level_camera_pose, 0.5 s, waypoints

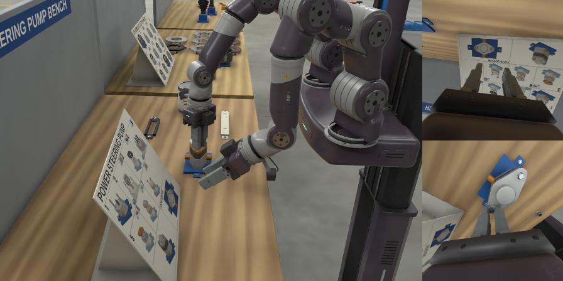R -22 627 1179, 0 100 0, 69 0 73, 15. L 4 581 913, -75 65 15, -20 0 -98, 45. Base. Camera 729, 1 46 89, 100 -2 0
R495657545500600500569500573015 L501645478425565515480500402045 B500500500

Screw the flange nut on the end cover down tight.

R494657544500600500585500552000
